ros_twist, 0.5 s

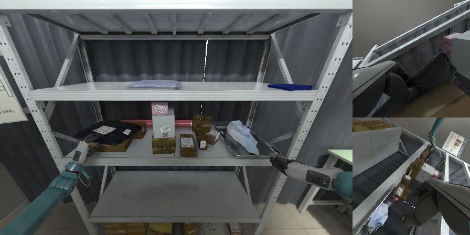R 486 -398 112, 93 -25 -26, 26 97 0, 32, tips 15 14 125, 15 79 125, 7 43 74. L 655 381 101, 96 -30 0, 0 -1 -100, 1, tips 16 -40 122, 17 -55 124, 4 -56 124. Base. Head 0 22. Camera 138 0 424, 93 0 -37, 0 -100 0

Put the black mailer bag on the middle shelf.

right_twist: {linear: {x: 0.000, y: 0.000, z: 0.000}, angular: {x: 0.00, y: 0.00, z: 0.00}}
right_gripper: {position: 0.032}
right_thumb: {thumb_x: 0.000, thumb_y: 0.000, thumb_z: 0.000}
right_index: {index_x: 0.000, index_y: 0.000, index_z: 0.000}
right_middle: {middle_x: 0.000, middle_y: 0.000, middle_z: 0.000}
left_twist: {linear: {x: -0.068, y: 0.000, z: 0.000}, angular: {x: 0.00, y: 0.00, z: 0.00}}
left_gripper: {position: 0.000}
left_thumb: {thumb_x: -0.005, thumb_y: 0.037, thumb_z: 0.019}
left_index: {index_x: 0.001, index_y: -0.022, index_z: 0.012}
left_middle: {middle_x: -0.001, middle_y: -0.009, middle_z: 0.006}
cmd_vel: {linear: {x: 0.000, y: 0.000}, angular: {z: 0.000}}
head: {pan: 0.00, tilt: 0.00}
